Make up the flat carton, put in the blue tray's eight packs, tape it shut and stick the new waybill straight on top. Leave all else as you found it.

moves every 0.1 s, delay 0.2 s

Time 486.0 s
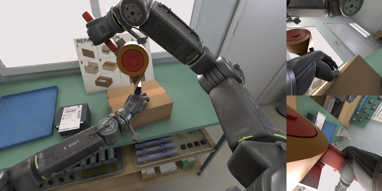C541 R457542373464541584418529451022t484490596i516525574m504525569r493524568l484528568e550555332 L498601355546559566468581450005t515464602i518448605m503444606r489439603l477445592e410591270 E474541

R473512493503506511500 Lm500502499
R476511494504505510500 Lt506543501r500507499l499500500
R476508493504503508500 Lm500502499r500509500
R477503491503502503500t501502501l503499493 Lt505539500m500501500r500510500
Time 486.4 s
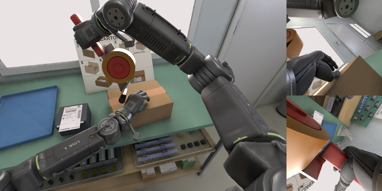C541 R448545370467541585417529453019t485494597i516525574m505526567r493523566l484526566e543554333 L499600355547559566468581451009t515468603i518448605m503446605r489436602l478445592e411592270 E474541

R477501488502501500500i500500499 Lt504538500
R476502489502501498500i500500498m500499493 Lt503538500
R476502489502500497500i500499497l503500494
R476503490501500496500 Lt504537500
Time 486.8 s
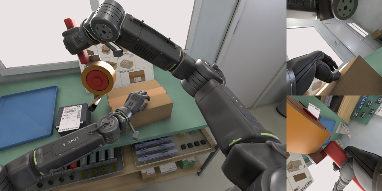C542 R440546368467537587414527456016t486497599i516525574m504526568r493523566l484525566e538557332 L499600355545561565465580450010t515470603i518448605m503447605r489446602l477445592e410588271 E474541

R476503490501500496500 Lt503536501
R476502490501500496500
R476502489501500496500
R476502489501500495500 Lt504536501
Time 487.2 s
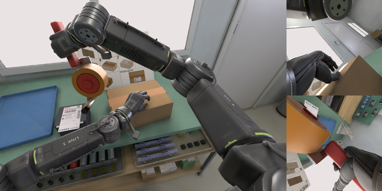C542 R433547365469536588415531457016t486497599i516525572m504526568r493523566l484525566e531556332 L499600355545561565465579450010t515470603i518448605m503447605r489447602l477445592e410587271 E474541

R476502489501500495500 Lt503536501
R477503490501500494500e477488494 Lt502536501
R477505489503499490500e474483492
R477506489504499485500e475473490 Lt501536501
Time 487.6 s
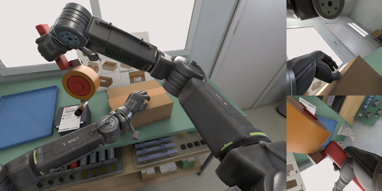C542 R425548362471536589417536458016t486497599i516525572m504526568r493523566l484525566e523554331 L499600355545561565465579450010t515470603i518448605m503447605r489447602l477445592e410587271 E474541

R477509489506499481500e469467486 Lt501536501
R478509490507500478500e467464482 Lt501537501
R484508492506500482500e474476485
Re483486490 Lt500537501
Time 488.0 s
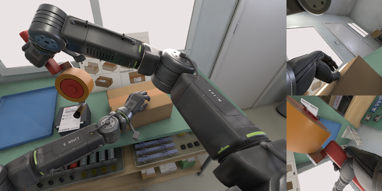C541 R417551359475535590423550459016t486497599i516525572m504526568r493523566l484525566e515547328 L499600355545561565465579450010t515470603i518448605m503447605r489447602l477445592e410588271 E474541

hold
hold
Lt499537501
hold
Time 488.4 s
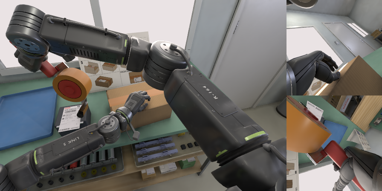C541 R414553358479533592430561462016t486497599i516525572m504526568r493523566l484525566e509541325 L499600355545561565465579450010t514470603i518448605m503447605r489447602l477445592e410588271 E474541

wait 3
Lt499537501
hold
hold
R507503495501497495500e507494501
R513507491503493491500e514489503
R518510487505490488500
R520512486506489487500 Lt498537501
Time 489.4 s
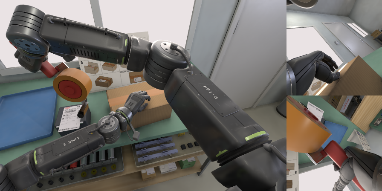C541 R415553357478533592432562462016t486497599i516525572m504526568r493523566l484525566e509540325 L499600355545561565465579450010t514470603i518448605m503447605r489447602l477445592e410588271 E474541

R520512486506489487500e518493505
R519513486506489487500e518487503
R519513486506489487500e518488503
R519512486506489487500e517492503
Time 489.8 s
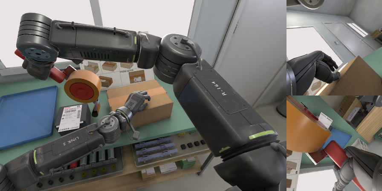C541 R420556353471529591444573459016t486497599i516525572m504526568r493523566l484525566e515538327 L499600355545561565465579450010t514470603i518448605m503447605r489447602l477445592e410587271 E474541

R519513485506489487500e515496503
R518511486506489487500e514498503
R514508490e509499502
R509505495502496493500e505499501
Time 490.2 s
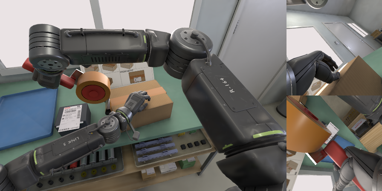C541 R426561348464526589459582459016t486497599i516525572m504526568r493523566l484525566e521535328 L499600355545561565465579450010t514470603i518448605m503447605r489447602l477445592e410588271 E474541

Re502499500
Lt498537501
R505505503
hold
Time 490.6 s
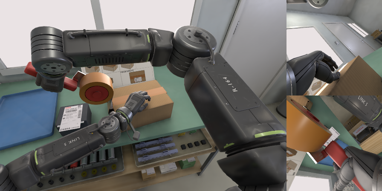C541 R428561346461526588465585459016t486497599i516525573m504526568r493522566l483524565e523534329 L499600355545561565465580450010t514470603i518448605m503447605r489447602l477445592e411588272 E474541

R504507505501499496500 Lt497537501
R501510510500499494500e496494497
R499514515500499491500e491492495
R498517519500499490500
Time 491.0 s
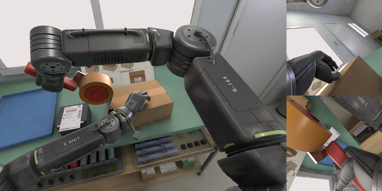C541 R427561347461527588466585459016t486497599i516525573m504526568r493522566l483524565e523534329 L499600355545561565465580450010t514470603i518448605m503447605r489447602l477445592e411588272 E474541

R499519522500499489500
R499521523500498489500 Lt497536500
R500522525501498489500
R501524526502497489500 Lt497535500
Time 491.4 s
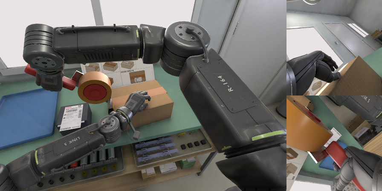C541 R425564351465534588473586457016t486497599i516525573m504526567r493522565l483524565e519532328 L500600356545560566465580451010t514470604i518448605m503447605r489447602l477445592e412588273 E474541

R502520523502497492500
R502515515503496495500 Lt493535501
R503509510503496498500 Lt491536501
Lt490535501
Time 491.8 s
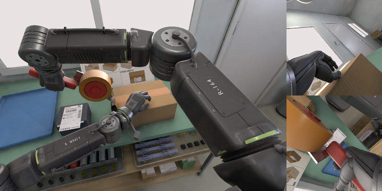C541 R423570356471540587483587454016t486497599i516525572m504526567r493522565l483524565e512534325 L500600355546561565465580450009t518469603i518448605m503447605r489447602l477445592e411588273 E474541

Lt489535500
hold
R506504507 Lt488534500
R509501508
R513497509 Lt487534500
hold
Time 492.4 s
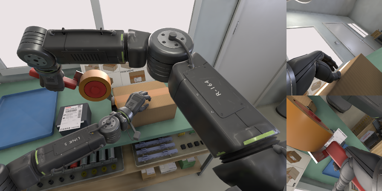C541 R423570356471540587484588454016t486497599i516525572m504526567r493522565l483524565e510534325 L500600355546561565466580450010t516470603i518448605m503447605r489447602l477445592e411588273 E474541

Lt487534500
R508503507 Lt487534500
Lt486534500
hold
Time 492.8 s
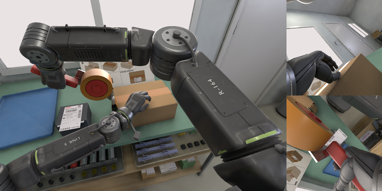C541 R424568357471540587483587454016t486497599i516525573m504526567r493522565l483524565e512533326 L500600355546561565466579450010t515470603i518448605m503447605r489447602l477445592e411588273 E474541

hold
R503506509502497495500e497496497
R501507512501497491500e489492492
R501507512501497491500e489492492
Lt487534499
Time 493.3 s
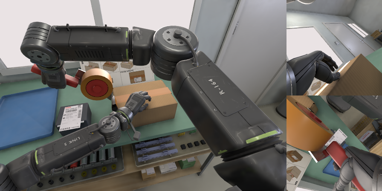C541 R425568357471540587484587454016t486497599i516525573m504526567r493522565l483524565e512533326 L500600355546561565465580450010t514470603i518448605m503447605r489447602l477445592e411588273 E474541

R504504507
hold
hold
Lt487533500
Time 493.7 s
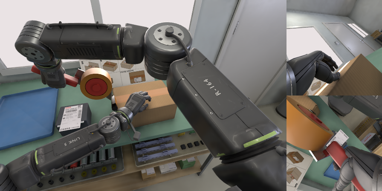C541 R424569359474543586489588453016t486497599i517526573m504526568r493522565l483524565e508531323 L500600355546561565465579450010t514470603i518448605m503447605r489447602l477445592e411588273 E474541

R507501506
R510497507e509495502
R512495508503497498500e511492501
Re509493501
hold
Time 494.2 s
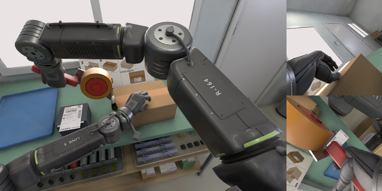C541 R424569359473543586489588453016t486497599i517526574m504526568r493522566l483524565e509531323 L500600355546561565465579450011t513471603i518448605m503447605r489447602l477445592e411588273 E474541

R505502505 Lt488532499
hold
L498509504
R500500500501498499500 Lt488531500
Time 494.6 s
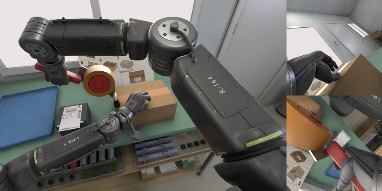C541 R426568360473542587491588454016t486497599i517526574m504526568r493522565l484524565e510529323 L499600355546561565465579450011t513471603i518448605m503447605r489447602l477445592e410587272 E474541

hold
R501500501 Lt489531500
hold
R502492503500500500500
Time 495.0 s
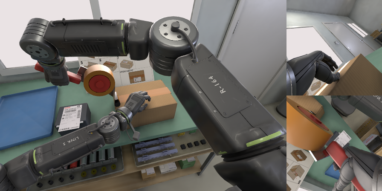C541 R426567360471541587492589455016t486497599i517526574m504526568r493522565l484524565e510529323 L499600354546561565465579450011t513471603i518448605m503447605r489447602l477445592e410587272 E474541

R504479506500501504500 Lt488532501
R509468510499501507500
R517462513498501510500
R529463515497501512500 Lt488533500
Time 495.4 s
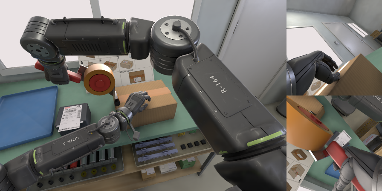C541 R426566361470540587490589456016t486497599i517526574m504526568r493522565l484524565e511528323 L499600354546561565465579450011t513470603i518448605m503447605r489447602l477445592e410587272 E474541

R541466517496500514500e555493512
R552470519496500516500e568496512
R561473520495500517500
R566474521494500517500
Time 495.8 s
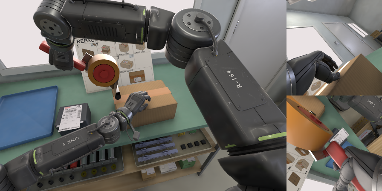C541 R433554365466537586478586454016t486497599i517526574m504526568r493522565l484524565e523525326 L499600354546561565465579450010t513470603i518448605m503447605r489447602l477445592e410587272 E474541

R569475521493500518500
R569477521494500518500
R570480521494500518500e572522492
R570485521494500517500e568522487
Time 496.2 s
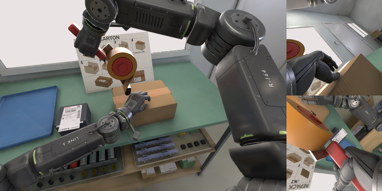C541 R452545371458534584461577450016t486497599i517526574m504526568r493522565l484524565e546527329 L499600354546561565465579450011t513470603i518448605m503447605r489447602l477445592e409587272 E474541

R571490522494500516500e564524483
R571494522494500516500e560525479
R572497523494500515500
R572498522495500515500 Lt489533500
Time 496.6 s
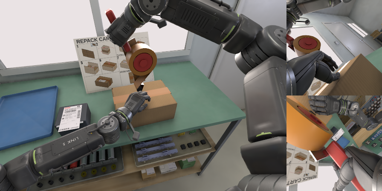C541 R474540376452530582447565445016t486497599i517526574m504526568r493522565l484524565e569535325 L499600354546561565465579450011t513471603i518448605m503447605r489447602l477445592e409587272 E474541

R572499522495500515500
R572500522495500515500
R572500522495500515500
R571502522495501515500 Lt490532500
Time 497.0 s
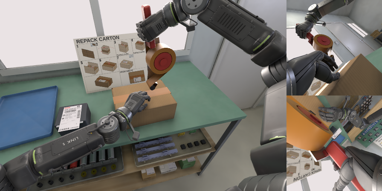C541 R497539383447525581436551442016t486497599i517526573m504526568r493522565l484524565e585543318 L499600354545561565465579450011t513471603i518448605m503447605r489447602l477445592e409587272 E474541

R571505522495501515500e523512479
R570509522495501514500e518508482
R570512522496500513500
R569515521496500513500
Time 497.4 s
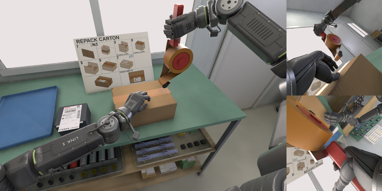C541 R520539389443519580428536440016t486497599i517526573m504526568r493522565l484524565e594549311 L499600355545561565465579450011t513471603i518448605m503447605r489447602l477445592e409587272 E474541

R569516521496500513500
R557514518496501511500
R537509512 Lt491532500
hold
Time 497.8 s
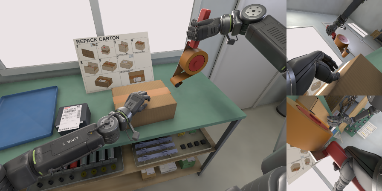C541 R542543396440513579424522439016t486497599i516526573m504526568r493522565l484524565e597551307 L499600354545561565465579450011t513471603i518448605m503447605r489447602l477445592e409587272 E474541

hold
hold
Lt491533500
hold
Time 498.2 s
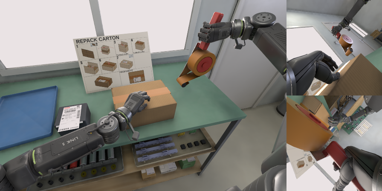C541 R552545398440511579423516439016t486497599i516525573m504526568r493522565l484524565e597552308 L498600354545561565465579450011t513470603i518448605m503447605r489447602l477445592e409587272 E474541

R499500500499500500500
Lt491533501
Re499504502 Lt491533501
hold
Re496512504 Le503508498
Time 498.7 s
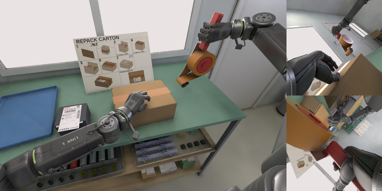C541 R552545398440511579422515439016t486497599i516525573m504526568r493522565l484524565e597552308 L498600355545561565465579450011t513471603i518448605m503447605r489447602l477445592e409587272 E474541

Re495514505 Le504507497
Re494516505 Lt491534500
Re493516507
Re492517507
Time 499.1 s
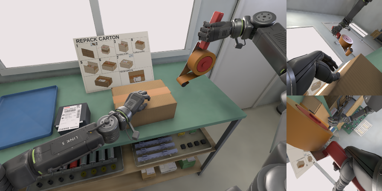C541 R551545398440511579423515439016t486497599i516525573m504526568r493522565l484524565e596554309 L498599355545561565465579450011t513471603i518448605m503447605r489447602l477445592e409587272 E474541

R499502501e492517505
R499515501499501502500e496522500
R498531501498502505500e503523492
R495543501498503506500e507525487
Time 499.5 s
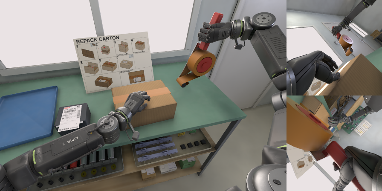C541 R552546398440511579423515439016t486497599i516525573m504526568r493522565l484524565e594560310 L498600355545561565465579450011t513471603i518448605m503447605r489447602l477445592e409587272 E474541

R492547500498503506500e507525486
R487543498498502504500e503526489
R483535496e499526492
R480523494e497523495
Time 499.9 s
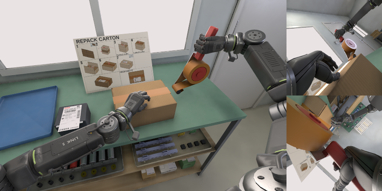C541 R550560399441508581420509441016t486497599i516525573m504526568r493522565l484524565e595570307 L498600355545561565465579450011t513471603i518448605m503447605r489447602l477445592e409587272 E474541

R478511494e496518496
R477502493e497512498
R477497493
R476495493
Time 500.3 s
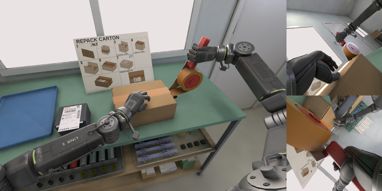C541 R544566397442508581419508441016t486497599i516525573m504526568r493522565l484524565e595575305 L498600355545561565465579450011t513471603i518448605m503447605r489447602l477445592e409587272 E474541

R477495494e495509501
R482497495i500500498e494510501 Lt492534500
R489498498499500501500i500500497e495508501
hold
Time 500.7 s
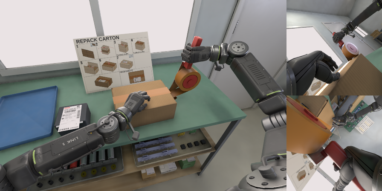C541 R537564395442508581420509441015t486497599i516524571m504525567r493522565l484525565e594577305 L498600355545561565465579450011t513471603i518448605m503447605r489447602l477445592e409587272 E474541

hold
Ri501500498
hold
R498499500499501503500
R498498500498501507500 Lt492535500
R497497501496502511500
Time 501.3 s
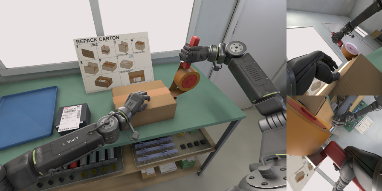C541 R536564395441508581420508441015t486497599i517525569m504525567r493522565l484525566e593579306 L498600355545561565465579450011t513471603i518448605m503447605r489447602l477445592e409587272 E474541

R497497501495503514500
R497497501495503513500
R498498501497502509500t500503501i500500498
Rt501504501i500500497
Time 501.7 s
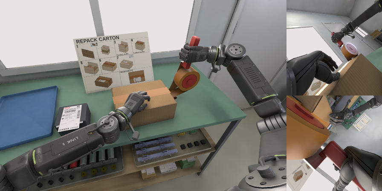C541 R535564395442505581419500442015t486496599i517524569m504524567r493522565l484525565e592582305 L498600355545561565465579450011t513471603i518448605m503447605r489447602l477445592e409587272 E474541

Ri501500497
Ri501500497
hold
hold
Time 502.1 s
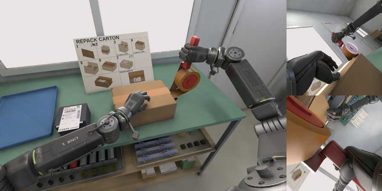C541 R535563395443502582418493443015t486497599i518525567m505524566r493522565l484526566e591584305 L498600355545561565465579450011t513471603i518448605m503447605r489447602l477445592e409587272 E474541

R498498500498501505500e495510499
R498497500498502510500
R498496501497503514500e485526497
R498496501497503516500
R498497501498503513500
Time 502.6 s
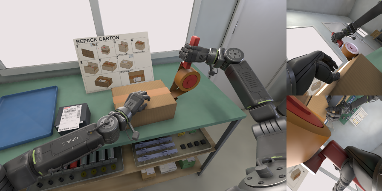C541 R535562395444500583418489444014t486498599i518524567m505524566r493522565l484526566e590586304 L498600355545561565465579450011t513471603i518448605m503447605r489447602l477445592e409587272 E474541

hold
hold
hold
hold
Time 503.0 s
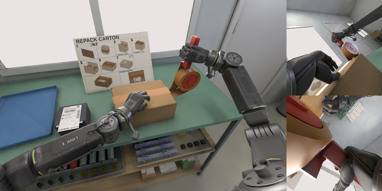C541 R535561395445495584419480445016t486496598i518524567m505525566r494523566l485527567e586592304 L498600355545561565465579450011t513471603i518448605m503447605r489447602l477445592e408587272 E474541

R498493502498501505500
R499486503498501506500
R500481504499501507500
R501479505499501508500
R502479505499501508500
R502479505499501508500
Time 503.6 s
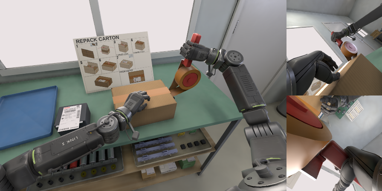C541 R536558396445494583419479445016t486496598i518524567m505525566r494523566l485527567e586591305 L498600355545561565465579450011t513471603i518448605m503447605r489447602l477445592e408587272 E474541

R500481504
R499483503
R497484501499502503500
R496485500499502501500e503493501
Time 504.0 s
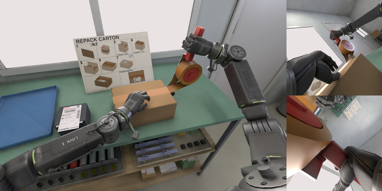C541 R537551397445490583420476445016t485496598i518524567m505525567r494523566l485527567e584589308 L498600355545561565465579450011t513471603i518448605m503447605r489447602l477445592e408587272 E474541

R494485500500501498500e504491501
R493486500501501497500e505489502
R495489500501501497500t500501501
hold
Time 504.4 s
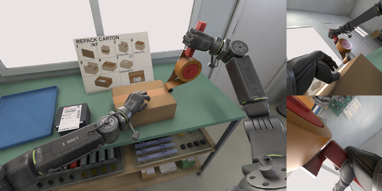C541 R537548397446491584420476445014t486498599i518525567m505525566r494523565l484526566e585587308 L498600355545561565465579450011t513471603i518448605m503447605r489447602l477445592e409587272 E474541

Rt500501500 Lt491535500
R499499500t501503501
Rt501504501
hold
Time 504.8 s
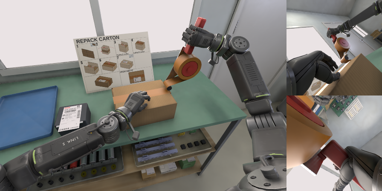C541 R536545397446491584419479446016t486496599i518525567m505525566r494523565l484526566e586585309 L499600355545561565465579450011t514471603i518448605m503447605r489447602l477445592e409587272 E474541

hold
hold
R498500501
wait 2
R499499500499500499500
R499499500
